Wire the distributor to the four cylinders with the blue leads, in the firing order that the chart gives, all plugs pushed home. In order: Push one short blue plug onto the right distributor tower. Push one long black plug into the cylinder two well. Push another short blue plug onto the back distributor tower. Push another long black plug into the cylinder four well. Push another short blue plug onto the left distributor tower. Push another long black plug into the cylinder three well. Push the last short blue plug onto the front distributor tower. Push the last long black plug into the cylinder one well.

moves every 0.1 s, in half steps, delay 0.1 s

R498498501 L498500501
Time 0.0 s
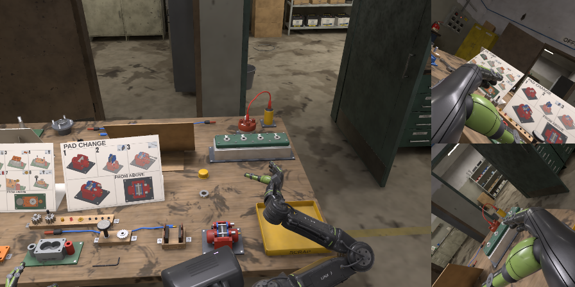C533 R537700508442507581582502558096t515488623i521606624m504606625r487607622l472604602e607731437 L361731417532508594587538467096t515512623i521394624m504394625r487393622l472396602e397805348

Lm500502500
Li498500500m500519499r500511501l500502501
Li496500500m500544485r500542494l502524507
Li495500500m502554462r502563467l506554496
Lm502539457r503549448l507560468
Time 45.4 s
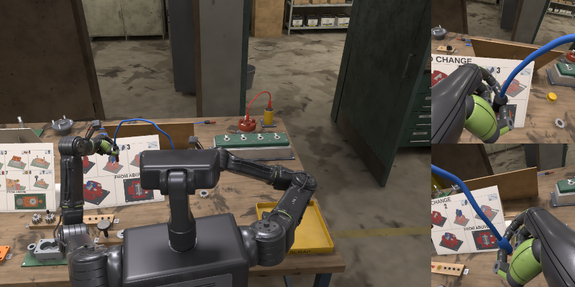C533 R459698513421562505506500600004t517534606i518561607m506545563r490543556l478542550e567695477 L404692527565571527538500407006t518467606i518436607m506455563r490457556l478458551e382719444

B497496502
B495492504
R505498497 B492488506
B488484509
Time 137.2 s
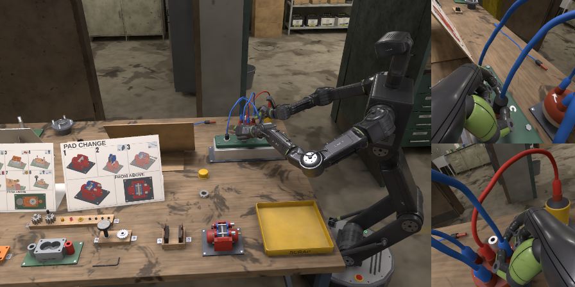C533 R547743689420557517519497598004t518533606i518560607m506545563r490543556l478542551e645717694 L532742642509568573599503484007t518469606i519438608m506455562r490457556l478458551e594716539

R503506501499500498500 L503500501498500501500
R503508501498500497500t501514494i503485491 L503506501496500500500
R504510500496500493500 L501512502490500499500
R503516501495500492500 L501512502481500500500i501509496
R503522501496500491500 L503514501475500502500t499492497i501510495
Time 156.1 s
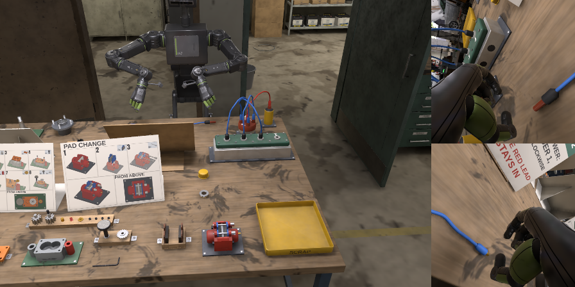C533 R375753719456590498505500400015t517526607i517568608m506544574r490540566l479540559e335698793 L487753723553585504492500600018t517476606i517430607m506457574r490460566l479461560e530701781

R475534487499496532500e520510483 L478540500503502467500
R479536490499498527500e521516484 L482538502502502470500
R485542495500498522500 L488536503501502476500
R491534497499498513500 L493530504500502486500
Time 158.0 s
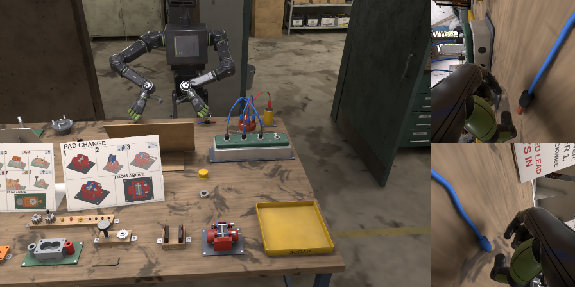C533 R370765716439579497505500400015t517526607i517568608m506544574r490540566l479540559e341703789 L483765723571571504493500600018t517476606i517430607m506457574r490460566l479461560e514707778

R494528499500504500500 L504534502
R493532497 L504542502500498500500e485516503
R496530498500504500500 L502538503500498500500
R498528501 L501532502
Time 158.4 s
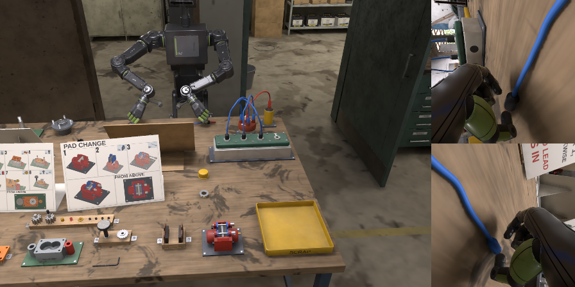C533 R368772715439579499503501400015t517526607i517568608m506544574r490540566l479540559e343706789 L484773723571570506492500600018t517476606i517430607m506457574r490460566l479461560e512711779

R499518503 L501522502
R501510502 L502512503
R501504502 L502504503
R502502503
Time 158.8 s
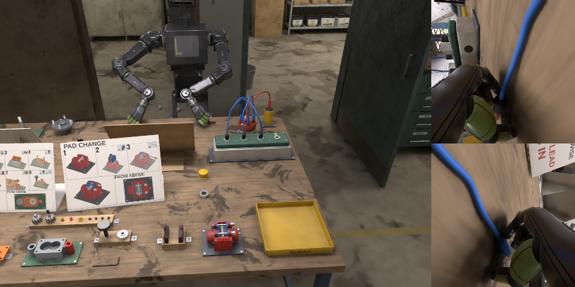C533 R368775715439579499502500400015t517526607i517568607m506544574r490540566l479540559e344708789 L484776723571570506492500600018t517476606i517430607m506457574r490460566l479461560e511713780

Lm500500501
hold
L501502502
Rt501500500 Lt500501500
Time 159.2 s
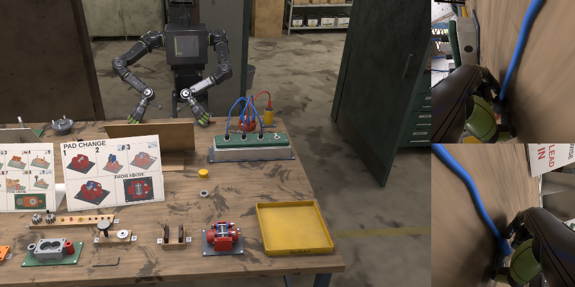C533 R368775715439579499502500400015t517526607i517568607m506544574r490540566l479540559e344708789 L484776723571570506492500600018t517476606i517430607m506457573r490460566l479461560e511713780

L507502503m500500502
L512502504
L512502504500498500500t499500501
Rt501499500
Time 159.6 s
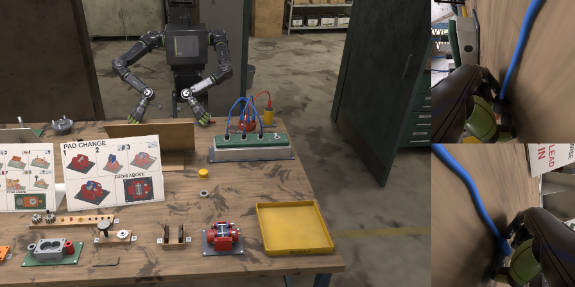C533 R368775715439579499502500400015t517526606i517568607m506544574r490540566l479540559e344708789 L485776723571571506491500600018t517477606i517430607m506457574r490460566l479461560e512713780

hold
hold
Rt500505500i500496501 Lt501495499i500505500m500500501
hold
Ri500495500 Li500505500
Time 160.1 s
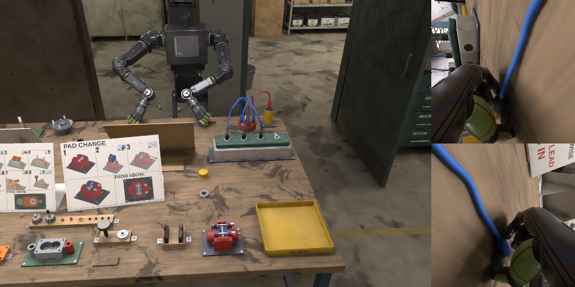C533 R368775715439579498502500400011t517529606i517566608m506544574r490540566l479540559e344708789 L485776723571571506491501600013t517473606i517434608m506457574r490460566l479461560e512713780

Ri501495500 Lt501498500i501505500
Ri501495500 Li501505500
Rt500498500i500495500 Lt500503500i501505500
Rt500497500i500495500 Lt500501500i500501500
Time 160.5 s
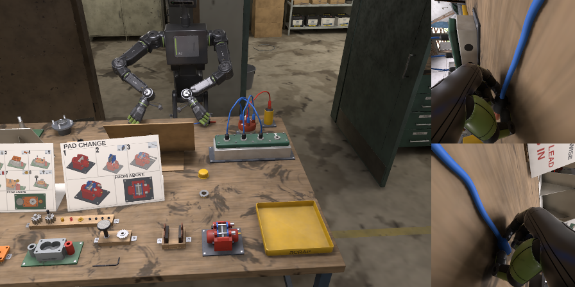C533 R368775715439579498502500400008t517529606i518561608m506544574r490540566l479540559e344708789 L485776723571571506491501600011t517473606i518438608m506457574r490460566l479461560e512713780

Ri500495500 Lt501495498i501505497m500499499r500500498l500500499
Ri500495500 Lt501488496i502510495m500500497r500500497l500500497
Ri500495500 Lt501486494i502513493m500500497l501500497
Ri500495500 Lm500500497r500500497
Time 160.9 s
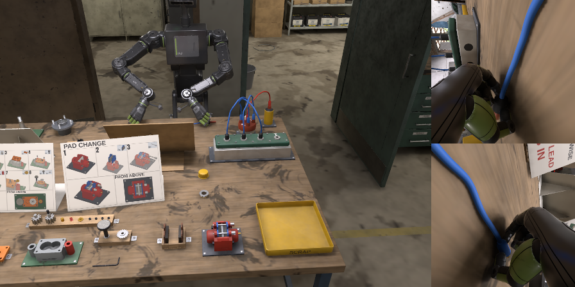C533 R368774715439579498502500400008t517527606i518557608m506544574r490540566l479540559e344708789 L485776723571571506491501600007t517470605i518439607m506456571r490460563l479461557e512713780

Rt501503499i501498499 Lt502486495i503513494m500500497r500500497l501499498
Rt501509497i501493496m500500497r500501498l500500498 Lm500500497l501499498
Rt501514494i502489492r500500497 Lm500500497r500500497l500500498
Rt501513494i503487492m500500497l501500497 Lt501488494i500514493m500500497l500500498
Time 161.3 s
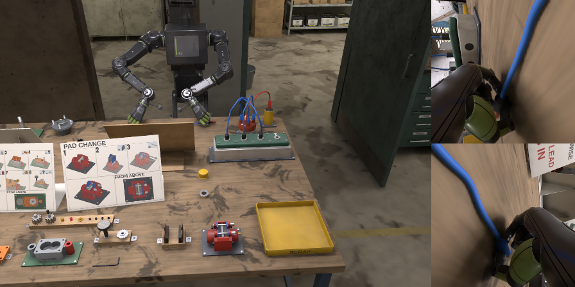C533 R368774715439579498502500400004t518531606i522558608m506544572r490540564l478540557e344708789 L486776723571571506491501600005t518468606i521439607m506456567r490460560l479460554e512713780

Rt501514493i502485491m500500497r500500497 Lm500500497r500499497l500500498
R502500503502500499500m500500497r500500497l501501498 L501496502502500503500
R499482503500502493500t501513493m500500497r500500497l500500498 L501480502500500507500m500499498r500499498l500499498
R503464505499502487500e481476508 L503462501495498515500t501490495i503513493m500499498r500499498
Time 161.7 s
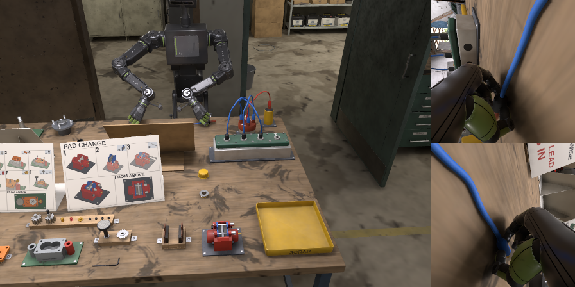C533 R368773715442581499502500400004t518532607i518558608m506544568r490540561l479540555e343707789 L485774723568573506491501600006t518468606i518439608m506456564r490459557l478459552e513712780

R510446508496504479500t500509495i503487493m500500497r500501497l500500498 L505448504492496522500t501495498i502509496m500499498
R518440512496504472500t499504497i502491496m500500497l500501498 L512444504491494527500t500497498i501507496r500499499l500499499
R524442515497504466500m500500497r500501497l500501498 L517448504492494532500r500498499
R529446515496506464500t500504497m500501497r500501498l500501498 L517450501491494534500
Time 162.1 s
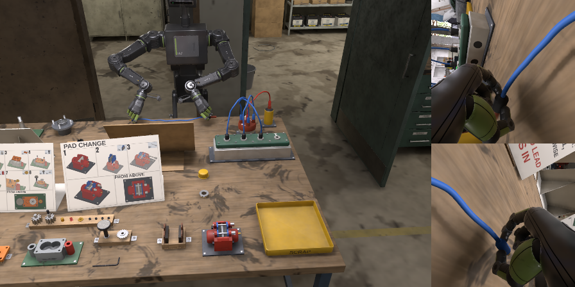C533 R372763717458591498499497400004t517532607i520558609m506544565r490541558l478541552e336702793 L486765723553585504487504599006t518468606i518438608m506455563r490458556l478458551e525708781

R531448515496506464500i500491495 L514450500491492534500e555480515
R534450516496506464500 L513452501491492534500
R535450518496506464500r500501499 L511450502491494534500
R538452518496504464500 L511448502492494536500
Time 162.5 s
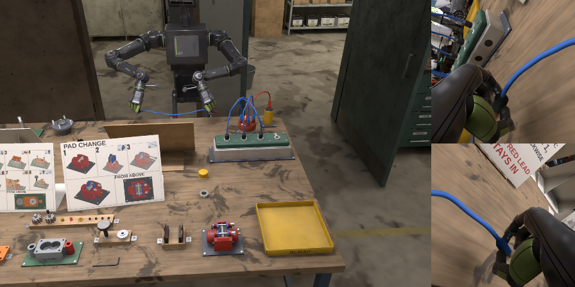C533 R381751721487599496494495400005t518532607i518558609m506545563r490542556l478541551e331698798 L488753723526596499480507598006t518468606i518438608m506455562r490457556l478458551e537704785

R538452518496504464500 L509446503491494537500
R541452519497506466500 L507446503491494534500
R542454518496506464500 L505444504491494534500
R544454517496504464500 L502442503491492534500e535488520
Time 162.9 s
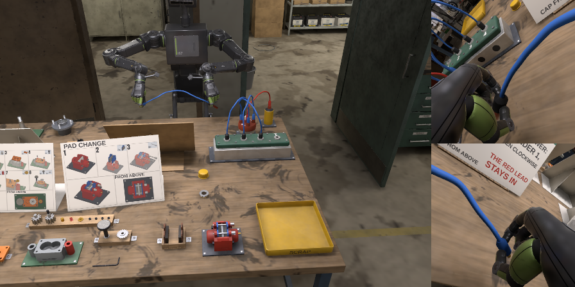C533 R390742724510599493489494401005t518532607i518558609m506545563r490542556l478541551e328697802 L488743723503600493474507596006t518468606i518438608m506455562r490457556l478458551e546703791

R544454519496504464500e492490510 L500442504491492534500
R546452520496506464500e490492511 L500442504490494535500
R548454519496506464500e494498509 L499444506491494534500
R550456518496504464500e498498504 L496444505491494534500
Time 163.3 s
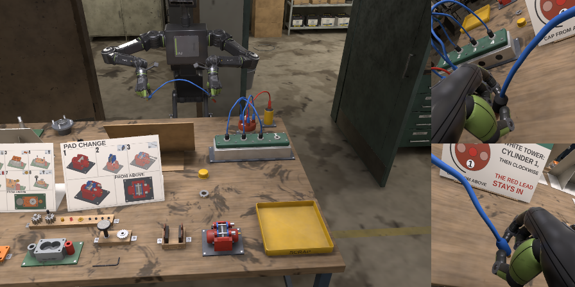C533 R400732728536593489484495401005t518532607i518558609m506545563r490542556l478541551e326696805 L487731723478597486467506594006t518468606i518438608m506455562r490457556l478458551e553701795

R552456518496504464500e498502504 L496444505491494534500
R552454518496504464500 L494446506491494534500
R554454517496504464500 L492444505488494534500
R556456516496506464500 L490446507490494535500
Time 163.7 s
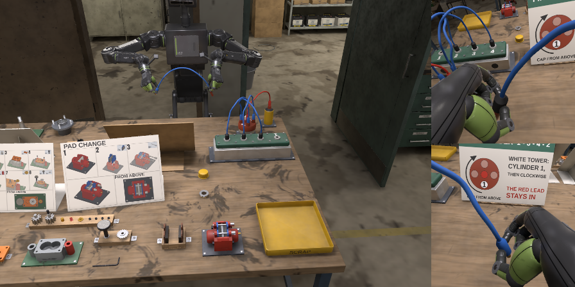C533 R414721732561578485479497402005t518532607i518558609m506545563r490542556l478541551e326696805 L484717724452585476461504592006t518468606i518438608m506455562r490457556l478458551e557701800

R559456517496506464500 L489444505491494534500
R550462515497504469500 L490454507492494529500
R539470513496502476500 L492464505494494523500
R525480510499502484500 L495476503496498517500
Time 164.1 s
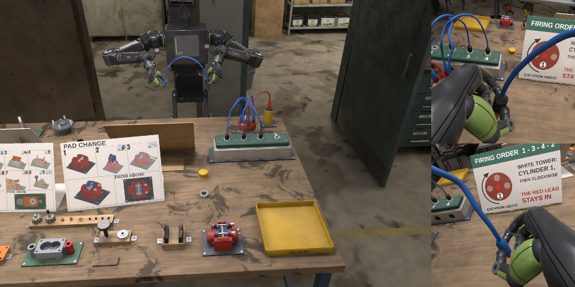C533 R425714734575563481476500403005t518532607i518558609m506545563r490542556l478541551e328700803 L481708724438572470456500590006t518468606i518438608m506455562r490457556l478458551e559703802

hold
R501496502499500498500 L499496503498500501500
hold
hold
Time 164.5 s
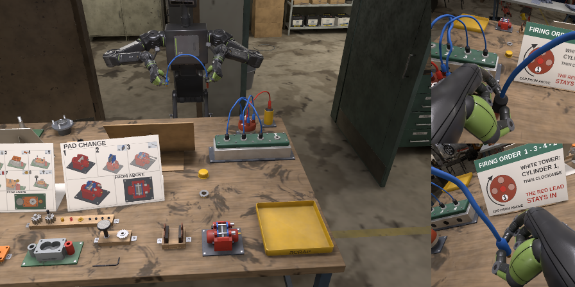C533 R425713734576562481476500403005t518532607i518558609m506545563r490542556l478541551e328700803 L481707724436571469456500590006t518468606i518438608m506455562r490457556l478458551e559703802

Rt499504497i502490494r499501500
hold
L499498503
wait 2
L499498503 B500502499
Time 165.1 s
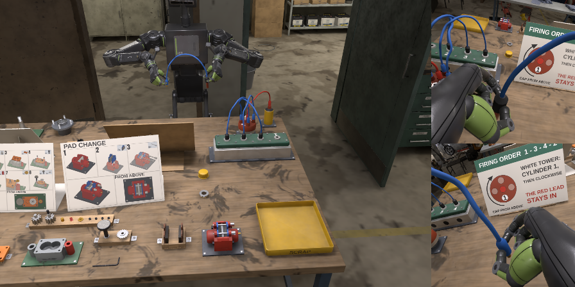C533 R425713734576562481476500403005t518532607i518558609m506545563r489543556l478541551e328700803 L481707724436571469457500590006t518468606i518438608m506455562r490457556l478458551e559703802

B500507495
B499514490
Lt499497499i502508496 B499522484
B499529479
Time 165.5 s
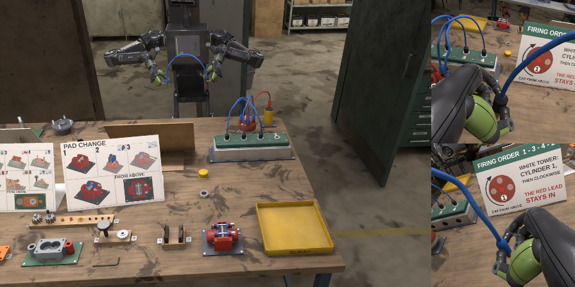C533 R426713735576561479473500404005t518532607i518558609m506545563r489543556l478541551e332700807 L482707724436571471459500591007t518468606i518438608m506455562r490457556l478458551e564703800

B499536475
B499542471
B500548466
B500552462
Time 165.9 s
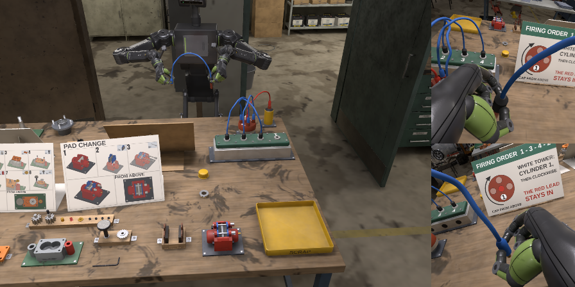C533 R434713739574562472465500406005t518532607i518558609m506545563r489543556l478541551e346700818 L488707722433571477467500594007t517469606i519438608m506455562r490457556l478458551e576703791

B499557459
B499560457
B500563455
B500566453
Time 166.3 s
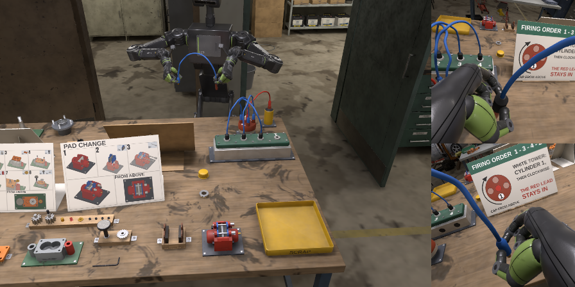C533 R444713743570561463453500412005t518532607i518558609m506545563r489543556l478541551e367700832 L496707719431571486480500598007t517469606i519438608m506455562r490457556l478458551e591703775

B500567453
B500566453
B500565453
B499564454
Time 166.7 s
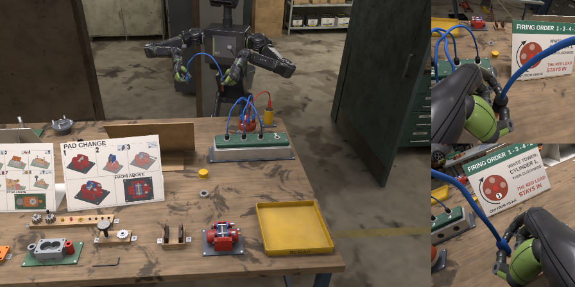C533 R458713745563562452439500421005t518532607i518558609m506545563r489543556l478541551e393700845 L506707713429571497496500600007t517469606i519438608m506455562r490457556l478458551e606703756

B499562456
B500559458
B500554461
B499549465
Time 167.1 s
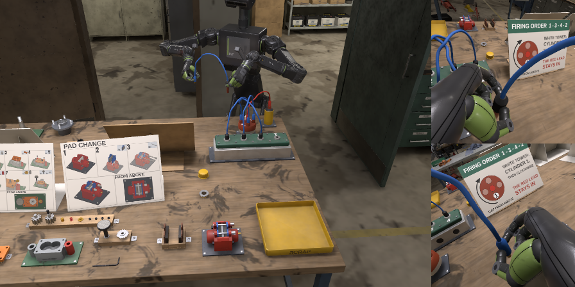C533 R468713745557562446431500428005t518532607i518558609m506545563r489543556l478541551e417700853 L512707708429571505507500600007t517469606i519438608m506455562r490457556l478458551e618703737

B499544469
B499538473
B499532477
B499525482
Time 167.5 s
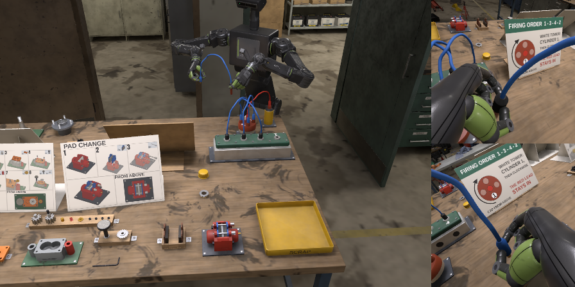C533 R475713744552562441425500434005t518532607i518558609m506545563r489543556l478541551e434700857 L515707704430571511515500599007t517469606i519438608m506455562r490457556l478458551e624703724

Rt498503498 Lt501496498 B500517488
B500510493
hold
hold
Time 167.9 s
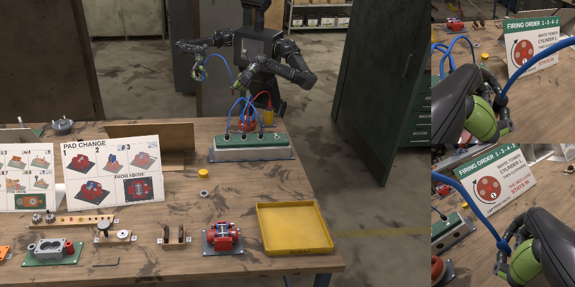C533 R477713744550562440423500436005t517532607i518558609m506545563r489543556l478541551e439700857 L516707703430571513518500598007t517469606i519438608m506455562r490457556l478458551e625703720

hold
hold
hold
hold
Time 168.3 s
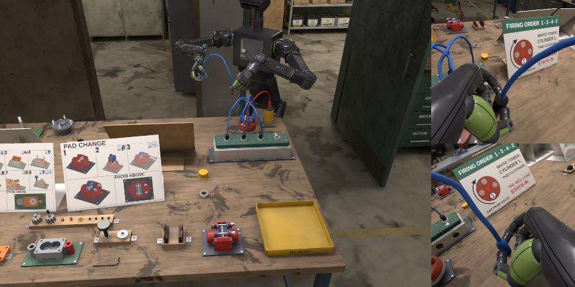C533 R477713744551562440423500436005t517532607i518558609m506545563r489543556l478541551e439700857 L516707703430571513518500598007t517469606i519438608m506455562r490457556l478458551e625703720

hold
hold
hold
R518502491501502502500 L521488496499498498500
R537506476504504502500 L546476490500496496500
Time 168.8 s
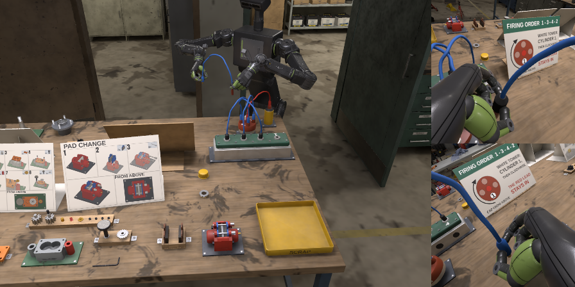C533 R477713744550562439423500436005t517532607i518558609m506545563r489543556l478541551e439701855 L516707703431571513518500598007t517469606i519438608m506455562r490457556l478458551e627703720

R559512459505506504500t500504497i503489493 L571466478500492493500
R575516447507508507500i502490494 L590464470501490490500
R582518442509508506500i501489493e533522378 L598468463501490490500
R582516442509508506500e542514380 L597476459500490488500
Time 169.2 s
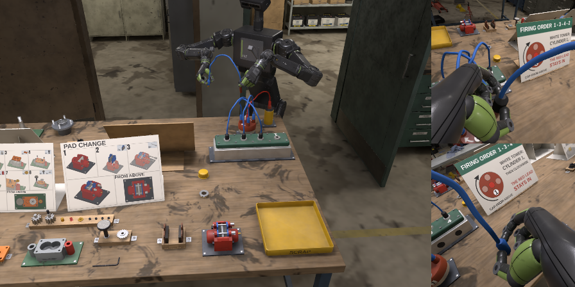C533 R490717734545566440420500440005t517532607i519558609m506545563r489543556l478541551e444707833 L533700697434575508511499599007t517469606i519438608m506455562r490457556l478458551e639696723

R577516446507508507500i502490494e552510385 L593488452500490488500t501496498
R575516447507508507500i502489494e558508394 L588496445500490488500
R570516450506508506500i502490494e561506406 L582508440501490490500
R566514455506508506500e561502418 L579518435499490491500t501496498
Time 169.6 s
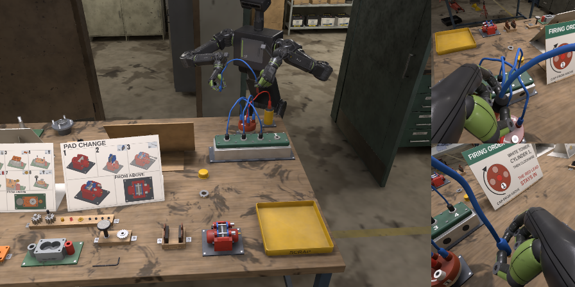C533 R509721720538572442416500445005t517532607i518558609m506545563r489543556l478541551e455709811 L555700684441581503503498600007t518469606i519439608m506455562r490457556l478458551e652692729

R559514459506508506500e560500430 L573526432499490491500t501495498
R556512461505506504500e558496439 L567530430499492491500
R551512465505506504500 L562536427498492494500t501494497i501510495
R546510468505506504500 L558542424498492494500t501492496i501511494
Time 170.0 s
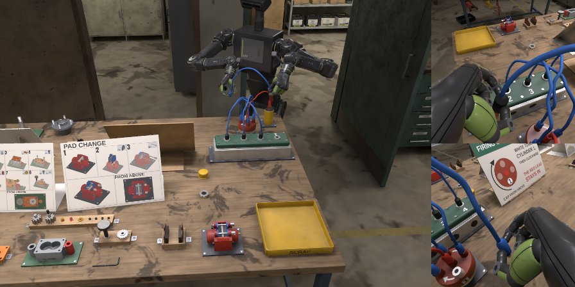C533 R521725711532576444414500450005t517532607i518558609m506545563r489543556l478541551e468708797 L571707667446584499497499600007t518469606i519439608m506455562r490457556l478458551e657692733

R543508470504504502500 L554544425498494494500t501491496i502512494
R539508472504504502500 L549546425498494494500t501489495i503513493
R535512477502504503500e544492469 L544548429498494494500t501488494i503514492
R530516480502504503500e536484474 L538552437500494496500
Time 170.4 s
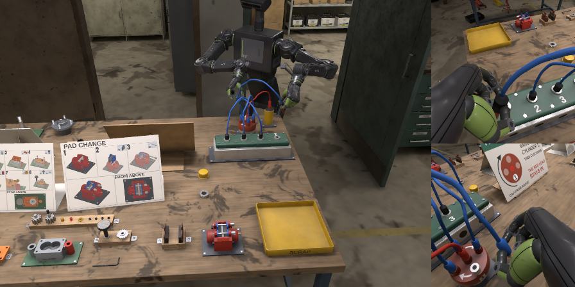C533 R529727705529578445412500452005t517532607i518558609m506545563r489543556l478541551e479708789 L581717652449586497493499600006t518468606i520439608m506455562r490457556l478458551e655694732

R520528487e522484483 L527554454i500514492
R513538494e512488490 L516554473499498498500
R506540501500500500500e506492494 L505548490
R502530503e503498498 L500534500497498499500
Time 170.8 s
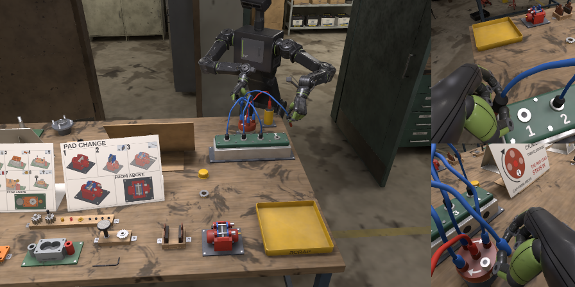C533 R533735702528579446411499454005t517532607i518558609m506545563r489543556l478541551e482705787 L587729643451587497491498600006t518468606i518439608m506455562r490457556l478458551e653697731

R500516504e503500498 L499516503t502491496i503512493r499500500
Lt501495498i501508496
Lt501497499i501507497
Li500507496
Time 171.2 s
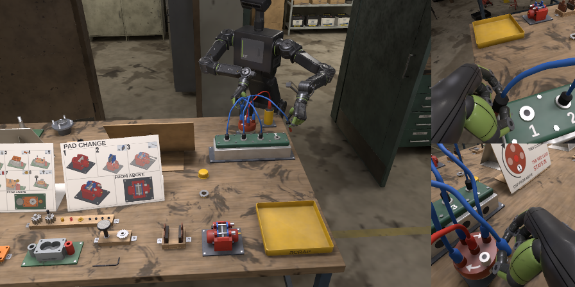C533 R533738702528579445411499454005t517532607i518558609m506545563r489543556l478541551e482705787 L587733642451587496490500600006t518468606i518439608m506455562r490457556l478458551e653698732

hold
hold
R498496504 L497496507
R496496505 L495494508
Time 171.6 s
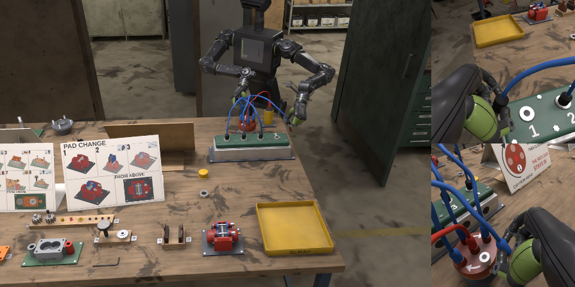C533 R533738702528579446411499454005t517532607i518558609m506545563r489543556l478541551e482705787 L587733642451587496490500600007t519469607i518439608m506455562r490457556l478458551e653698732

hold
L499496503
hold
hold
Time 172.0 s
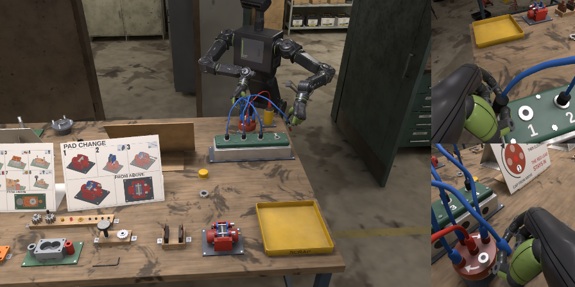C533 R533738702528579446411499454005t517532607i518558609m506545563r489543556l478541551e481705787 L587733643451587496490500600007t519469607i518439608m506455562r490457556l478458551e653698732

hold
R504500500493500497500 L491500504499500506500
R509500496488500493500 L481504503497500514500
R515502490482500490500 L472508504496500524500
R519502485475500487500 L464510504495500529500
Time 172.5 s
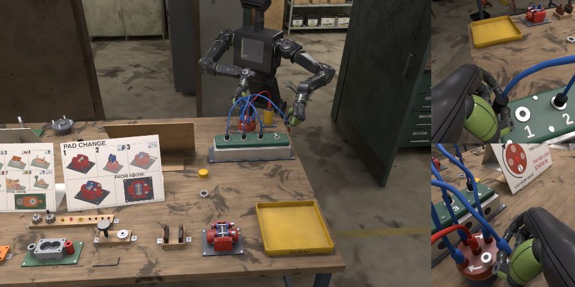C533 R535738700531573439411499454005t517532607i518558609m506545563r489543556l478541551e482708788 L583734643442582494490500600007t519469607i518439608m506455562r490457556l478458551e654700732

R521504484472500487500 L462514503496500531500e497516502
R518504484472500487500 L463514502496500531500
R515504486479500490500 L471510502495500525500
R512502492486500493500 L478506502495500518500t499496497
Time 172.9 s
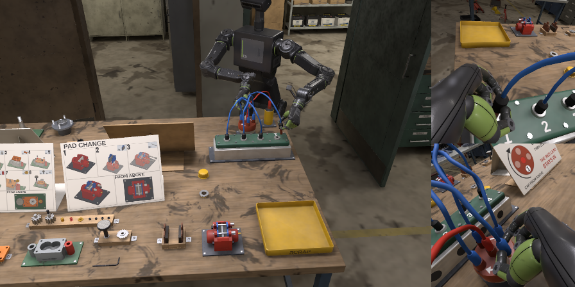C533 R539739696536559428411499454005t517532607i518558609m506545563r489543556l478541551e484714789 L575737642428569493491501600007t519469607i518439608m506455562r490457556l478458551e653703733

R506498498491500497500 L488500503499500510500
hold
hold
hold
